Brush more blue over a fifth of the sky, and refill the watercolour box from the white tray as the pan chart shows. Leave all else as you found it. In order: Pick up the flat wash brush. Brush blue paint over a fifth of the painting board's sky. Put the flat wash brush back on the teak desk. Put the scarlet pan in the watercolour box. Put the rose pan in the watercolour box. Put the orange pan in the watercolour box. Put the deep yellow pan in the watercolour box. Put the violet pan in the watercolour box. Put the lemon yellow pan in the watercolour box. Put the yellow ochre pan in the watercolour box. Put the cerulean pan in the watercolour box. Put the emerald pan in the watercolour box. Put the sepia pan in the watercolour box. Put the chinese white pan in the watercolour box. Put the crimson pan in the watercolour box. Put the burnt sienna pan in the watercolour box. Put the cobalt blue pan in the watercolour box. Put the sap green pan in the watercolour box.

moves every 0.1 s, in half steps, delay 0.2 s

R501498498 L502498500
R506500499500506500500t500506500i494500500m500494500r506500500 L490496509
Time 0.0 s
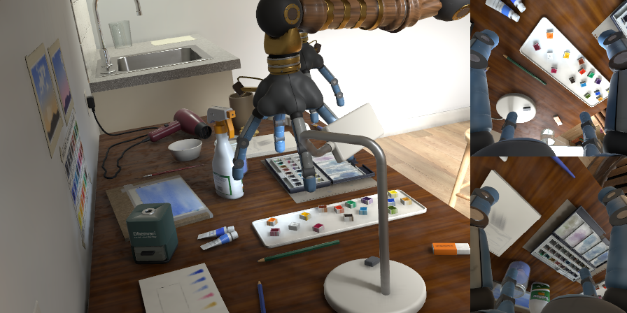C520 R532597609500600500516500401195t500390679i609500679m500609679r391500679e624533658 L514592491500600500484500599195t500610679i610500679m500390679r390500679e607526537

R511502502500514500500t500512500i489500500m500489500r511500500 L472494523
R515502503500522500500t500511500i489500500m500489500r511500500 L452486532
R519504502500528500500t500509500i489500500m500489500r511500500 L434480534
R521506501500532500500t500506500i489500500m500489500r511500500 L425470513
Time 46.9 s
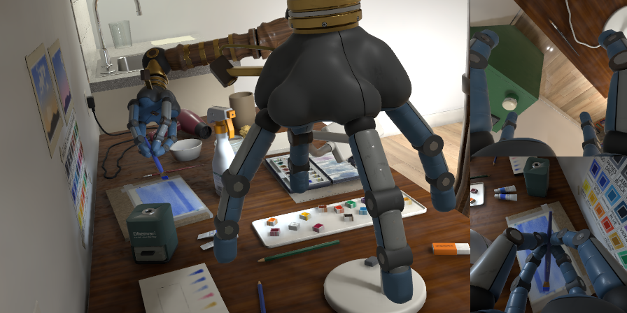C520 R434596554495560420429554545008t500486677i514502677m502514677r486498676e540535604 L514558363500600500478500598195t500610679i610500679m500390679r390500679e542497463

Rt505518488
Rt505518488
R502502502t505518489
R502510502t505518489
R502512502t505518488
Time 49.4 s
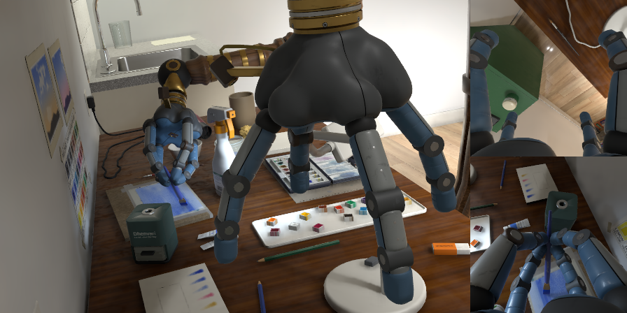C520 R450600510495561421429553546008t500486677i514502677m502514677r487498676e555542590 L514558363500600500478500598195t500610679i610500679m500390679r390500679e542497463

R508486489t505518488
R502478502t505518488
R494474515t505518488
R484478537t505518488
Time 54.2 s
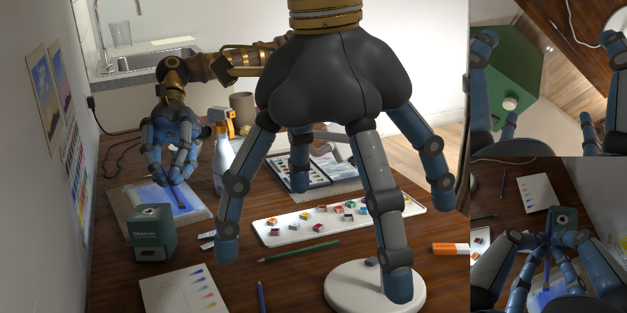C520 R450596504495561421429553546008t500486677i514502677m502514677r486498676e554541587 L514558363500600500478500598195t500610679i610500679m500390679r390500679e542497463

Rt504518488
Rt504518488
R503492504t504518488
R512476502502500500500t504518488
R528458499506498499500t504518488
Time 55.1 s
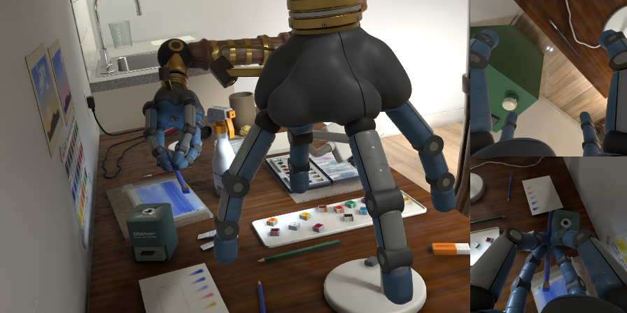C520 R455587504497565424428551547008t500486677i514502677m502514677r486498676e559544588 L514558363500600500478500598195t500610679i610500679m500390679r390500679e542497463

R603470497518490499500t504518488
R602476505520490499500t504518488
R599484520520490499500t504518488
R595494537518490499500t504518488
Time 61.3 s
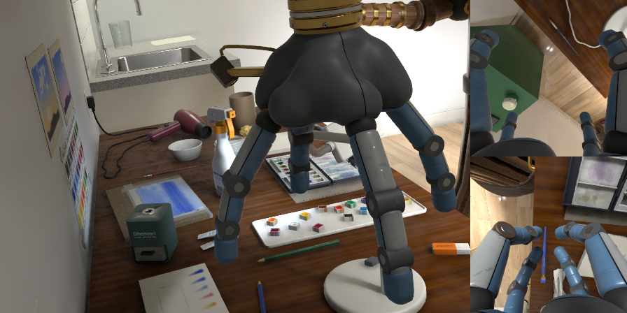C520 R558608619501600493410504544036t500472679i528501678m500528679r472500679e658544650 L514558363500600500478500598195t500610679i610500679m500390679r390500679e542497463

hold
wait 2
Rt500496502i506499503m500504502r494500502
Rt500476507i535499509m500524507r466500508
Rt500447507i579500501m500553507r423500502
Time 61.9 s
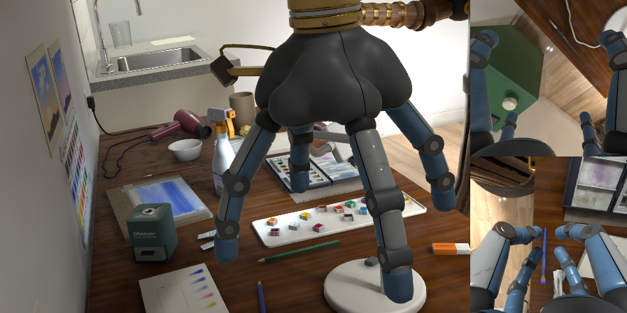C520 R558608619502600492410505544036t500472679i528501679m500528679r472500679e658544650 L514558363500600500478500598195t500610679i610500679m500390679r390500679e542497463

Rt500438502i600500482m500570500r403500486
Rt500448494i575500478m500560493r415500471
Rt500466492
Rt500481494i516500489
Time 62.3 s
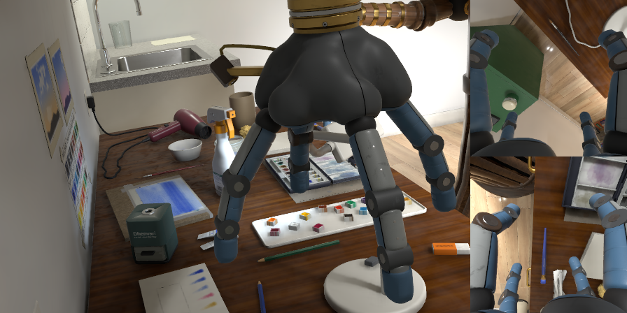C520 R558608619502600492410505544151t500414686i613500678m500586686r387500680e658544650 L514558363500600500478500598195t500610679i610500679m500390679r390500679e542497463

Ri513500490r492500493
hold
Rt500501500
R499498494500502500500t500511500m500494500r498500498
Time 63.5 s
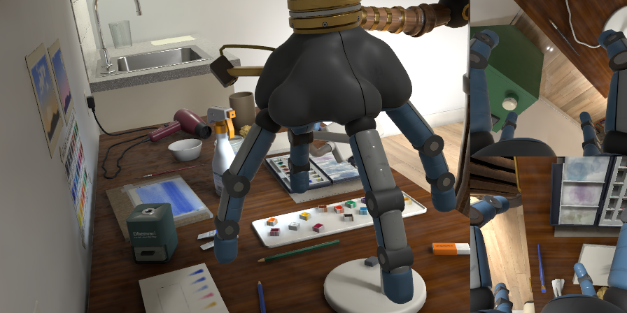C520 R555608604501600493416505554159t500408679i646500658m500586679r357500660e653548645 L514558363500600500478500598195t500610679i610500679m500390679r390500679e542497463

R489504433502516502500t500508500m500488500
R487504433500516500500t500508500m500488500
R487506433500516500500t500508500m500488500e458516477
R489504433500516500500t500509500m500488500
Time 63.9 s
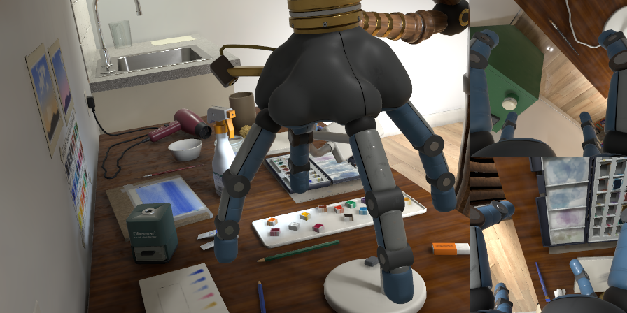C520 R552609589500600495424503565135t500417679i646500658m500572679r357500660e647552639 L514558363500600500478500598195t500610679i610500679m500390679r390500679e542497463

R489504431500516500500t500509500m500488500
R489504433500516500500t500509500m500488500
R489504433500516500500t500511500m500488500
R489504433500516500500t500512500m500488500
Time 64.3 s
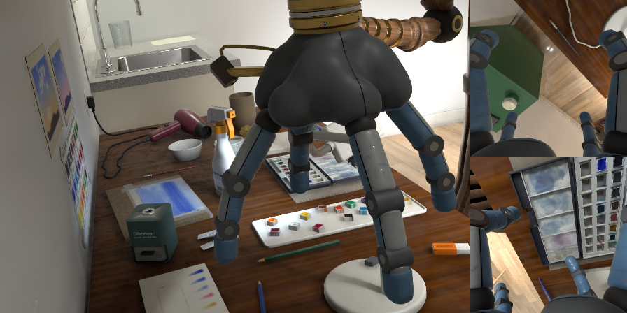C520 R549611573499600496433503574110t500428679i646500658m500558679r357500660e638555633 L514558363500600500478500598195t500610679i610500679m500390679r390500679e542497463

R489504433500516500500t500512500m500488500
R487504433500516500500t500512500m500488500
R487504433498516500500t500513500m500487500
R489504433498516500500t500513500m500487500
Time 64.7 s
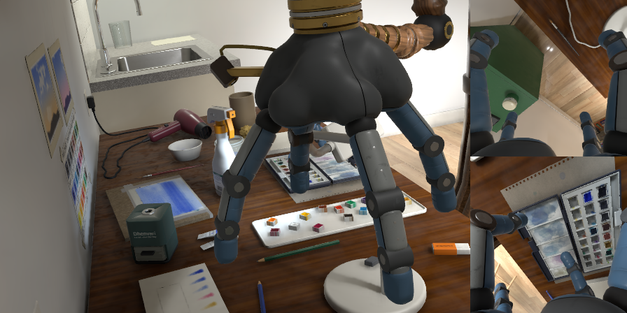C520 R547612558499600498444501583082t500443679i646500658m500544679r357500660e629558626 L514558363500600500478500598195t500610679i610500679m500390679r390500679e542497463

R489504433500516500500t500513500m500487500
R489502433500516500500t500513500m500487500
R487502433500516500500t500513500m500494500
R487504433498516500500t500513499m500494499
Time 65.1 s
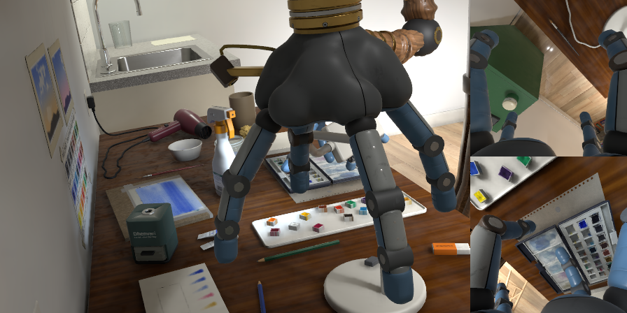C520 R544613542499600499455501589050t500459679i646500658m500529680r357500660e618560618 L514558363500600500478500598195t500610679i610500679m500390679r390500679e542497463

R489504433498516500500t500513499m500496499
R489504435500516500500t500502499m500494498r498500498
R489504435500516500500t500503497i497500502m500489495r500500499
R488504437498516498500t500503500i500500499m499500500r497500497
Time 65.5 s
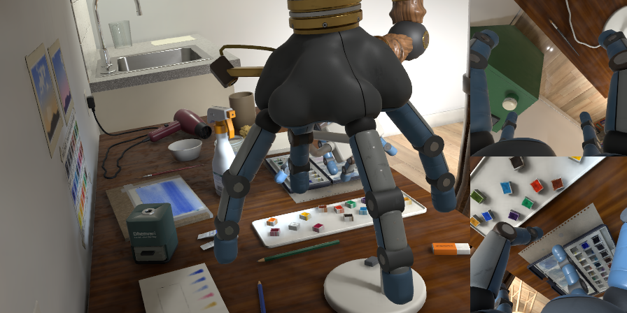C520 R541615527499600500467500594027t500475679i646500658m500522679r357500660e607560610 L514558363500600500478500598195t500610679i610500679m500390679r390500679e542497463

R491506443498514498500t500504500i500500499m500498499r497500497
R490508453498510500500t500506498i495500504m500494497r499500499
R494510463498508500500t500500501i502500499m500503502r495500496
R495512472498508500500t500499501i502500499m500502501
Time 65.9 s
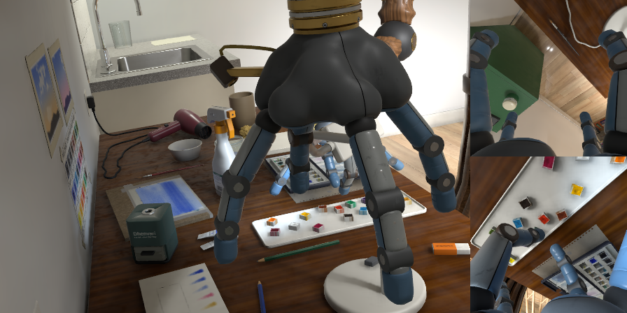C520 R539616513500600501478499598020t500478678i645500658m500517677r359500662e596558601 L514558363500600500478500598195t500610679i610500679m500390679r390500679e542497463

R497516482498506500500t500503499i498500502m500496498r497500497
R498512488t500499501i500500499m500502501r496500497
Rt500500501i501500499m500504502r496500496
Rr495500496
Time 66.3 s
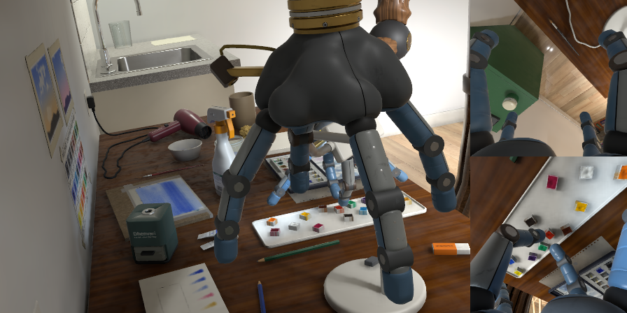C520 R537620507500600500483500599015t500480677i644500660m500515676r358500661e591557597 L514558363500600500478500598195t500610679i610500679m500390679r390500679e542497463

Rr496500496
hold
R501500504r499500499
R497504505
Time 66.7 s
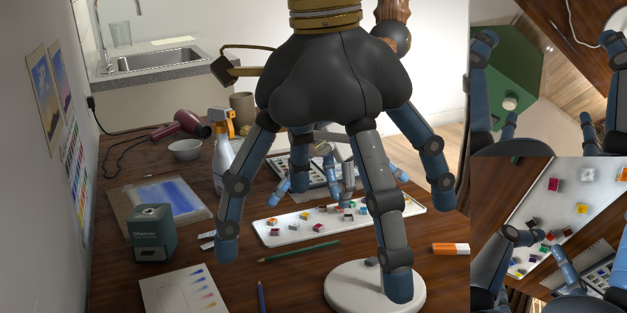C520 R537620507500600500483500599021t500479679i646500657m500520679r355500658e591557597 L514558363500600500478500598195t500610679i610500679m500390679r390500679e542497463

R497508505500498500500
R498514502
R500514502
hold
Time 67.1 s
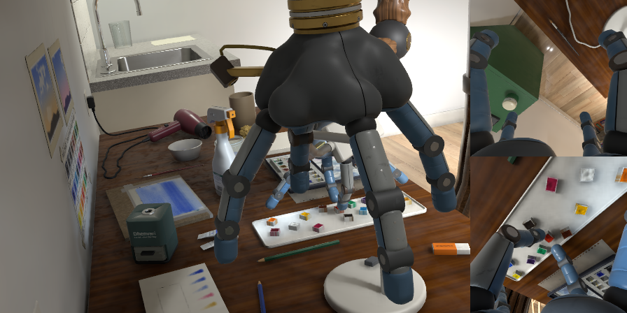C520 R537622507500600500482500598022t500479679i646500657m500520679r354500657e591557597 L514558363500600500478500598195t500610679i610500679m500390679r390500679e542497463

R503502504
hold
hold
hold
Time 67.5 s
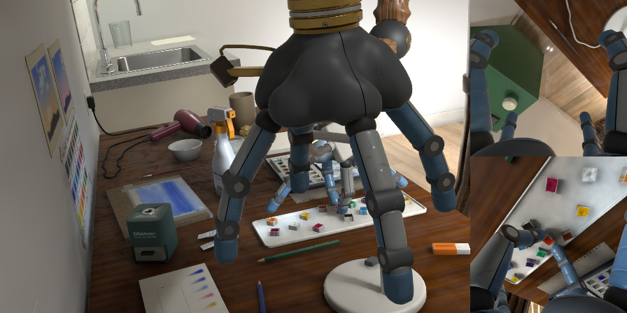C520 R537624507500600500482500598022t500479679i646500657m500520679r354500658e591557597 L514558363500600500478500598195t500610679i610500679m500390679r390500679e542497463

Rt500505500m500495500
hold
Rt500505500m500495500
Rt500505500m500495500
Rt500503500m500499500
Rt500504497i498500502m500492496r502500502
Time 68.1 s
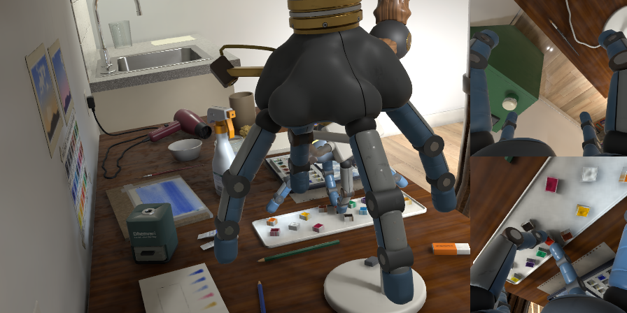C520 R537623507500600500482500598013t500483679i646500657m500516679r354500658e591557597 L514558363500600500478500598195t500610679i610500679m500390679r390500679e542497463

Rt500504496i494500505m500492494r505500504
Rt500506497i494500505m500490495r505500505
Ri495500504r504500504
Rt500504499i494500505m500494498r506500505
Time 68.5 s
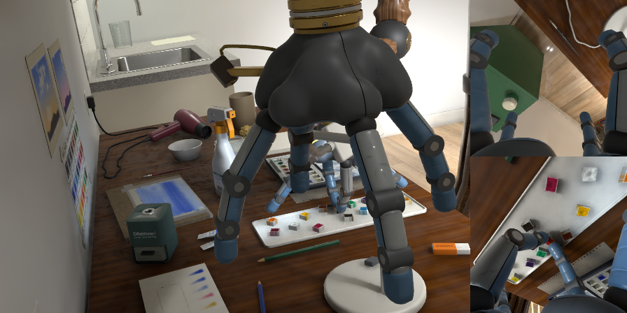C520 R537623507500600500482500598006t500487677i644500659m500512677r356500659e591557597 L514558363500600500478500598195t500610679i610500679m500390679r390500679e542497463

Ri493500506m500493497r504500503
R500492502t500504498i493500505m500492496r503500502
R500474502i497500502m500491495r500499500
R501462516t500506497m500490494r499500499
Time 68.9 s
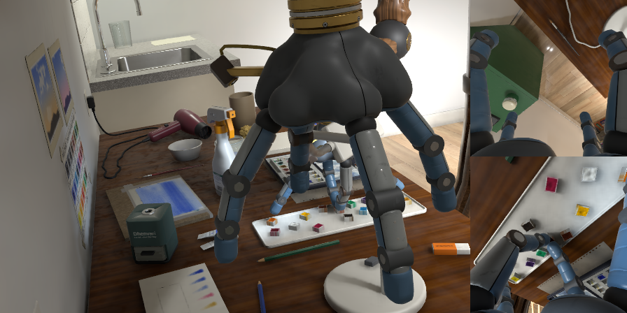C520 R537623507500600500482500598001t500490677i637500665m500510677r364500666e591557597 L514558363500600500478500598195t500610679i610500679m500390679r390500679e542497463

R499460541t500507496i496500502r499500499
R495476568t500508495i494500504m500489493
R493498590t500509495i493500504m500488492r499500499
R497508602t500510494i492500504m500486491r499500499
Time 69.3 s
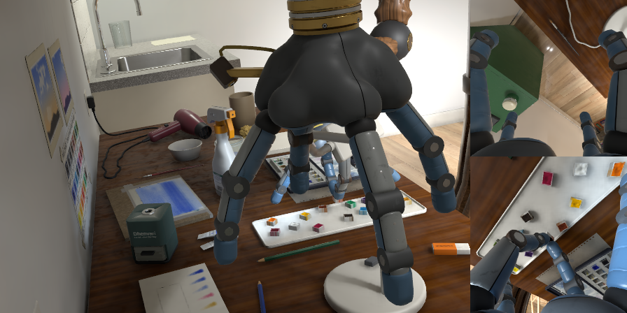C520 R536616511500600500482500598000t500489678i633500668m500509677r368500669e593557599 L514558363500600500478500598195t500610679i610500679m500390679r390500679e542497463

R499506604502498500500i493500504r499500499
R499498604i493500504r498500499
R497490604i493500503r497500498
R491486605
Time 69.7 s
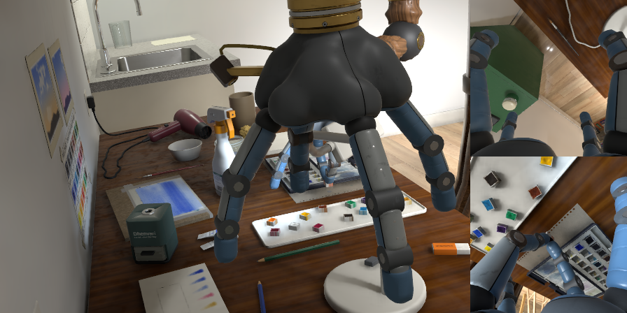C520 R535616532500600499481501598000t500489678i623500673m500508677r373500672e604560610 L514558363500600500478500598195t500610679i610500679m500390679r390500679e542497463

R484486602502498500500
R481494592
R482508576
R488522553502500502500
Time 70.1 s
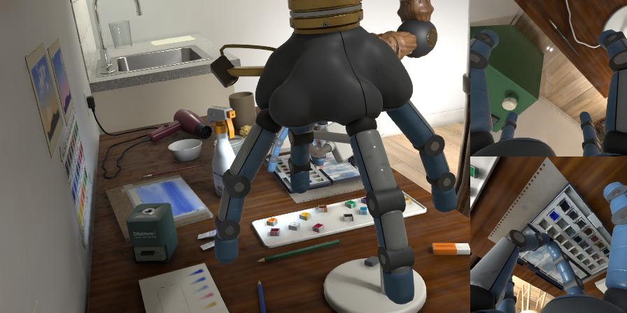C520 R532614554500600499480501598000t500489678i616500676m500508677r373500672e615560617 L514558363500600500478500597195t500610679i610500679m500390679r390500679e542497463

R496530525
R499524508
hold
hold
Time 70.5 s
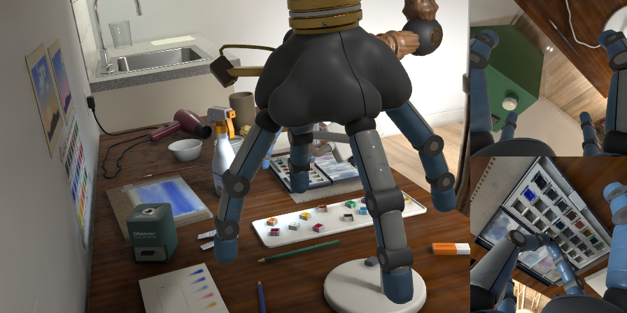C520 R530618566500600500480500598000t500489678i616500676m500508676r373500672e619560619 L514558363500600500478500598195t500610679i610500679m500390679r390500679e542497463

hold
hold
R499502504
R497504507
hold
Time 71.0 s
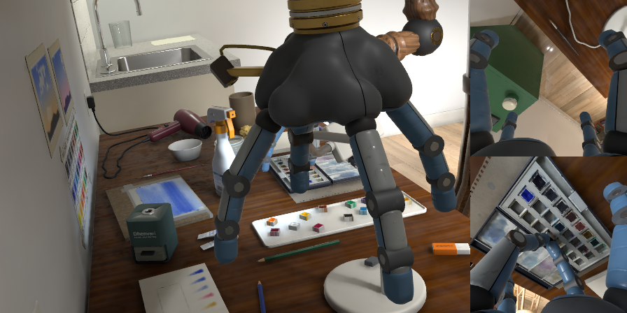C520 R529619566500600500480500598000t500489678i616500676m500508676r373500672e619560619 L514558363500600500478500598195t500610679i610500679m500390679r390500679e542497463

R500502502
R500504502
hold
hold
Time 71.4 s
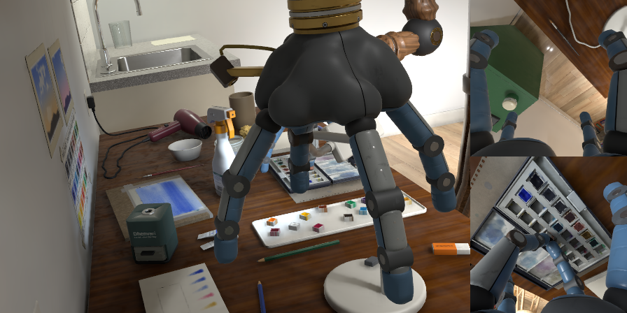C520 R529620567500600500480500598000t500489678i616500676m500508676r373500672e619560619 L514558363500600500478500598195t500610679i610500679m500390679r390500679e542497463

R502500502
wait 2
R500502502
R500504502
R502504502
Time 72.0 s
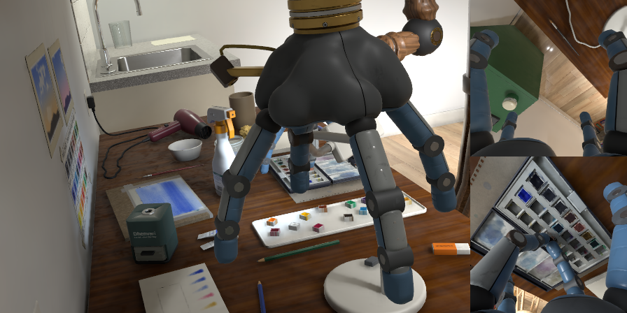C520 R529621567500600500480500598000t500489678i616500676m500508676r373500672e619560619 L514558363500600500478500598195t500610679i610500679m500390679r390500679e542497463

R502504502
hold
hold
hold
